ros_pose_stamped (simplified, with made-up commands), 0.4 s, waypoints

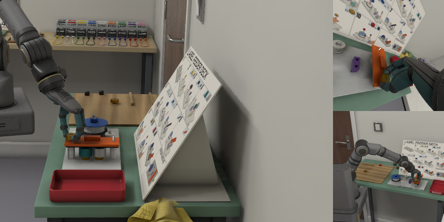R 212 -478 76, 0 1 -100, 55 -83 -1, 19, tips 12 23 104, 21 55 106, 5 54 106. Base. Camera -42 -1750 541, 35 89 -29, 93 -35 5
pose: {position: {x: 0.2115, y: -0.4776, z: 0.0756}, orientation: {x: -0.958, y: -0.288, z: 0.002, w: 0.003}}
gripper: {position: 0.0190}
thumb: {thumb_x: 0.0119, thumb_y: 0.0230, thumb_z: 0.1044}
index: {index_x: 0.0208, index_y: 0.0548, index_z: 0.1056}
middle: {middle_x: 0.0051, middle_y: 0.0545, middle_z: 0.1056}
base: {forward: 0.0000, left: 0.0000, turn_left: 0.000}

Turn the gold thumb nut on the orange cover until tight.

pose: {position: {x: 0.2115, y: -0.4768, z: 0.0760}, orientation: {x: -1.000, y: 0.024, z: 0.001, w: 0.002}}
gripper: {position: 0.0040}
thumb: {thumb_x: 0.0145, thumb_y: 0.0360, thumb_z: 0.1004}
index: {index_x: 0.0193, index_y: 0.0463, index_z: 0.1032}
middle: {middle_x: 0.0049, middle_y: 0.0462, middle_z: 0.1029}
base: {forward: -0.0001, left: -0.0001, turn_left: 0.000}
